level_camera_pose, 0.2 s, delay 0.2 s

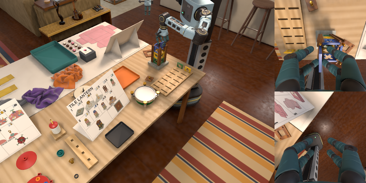R 96 883 1951, 0 100 0, 5 1 100, 36, tips 19 -26 131, 19 26 131, -19 26 131, -19 -25 131. L 200 902 1421, 0 100 0, -70 0 72, 31, tips 19 24 131, 19 -24 131, -19 -9 127, -19 9 127. Base. Camera 1157, -1 72 69, 100 1 0
R524721738500600500505501600036t500500500i500500500m500500500r500500500 L550725605500600500430500572031t500500500i500500500m500500500r500500500 B500500500

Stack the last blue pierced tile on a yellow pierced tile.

R524721738499600500505501600036m500499500 L550733605500600500430500572031t500501500m500515492r500485492
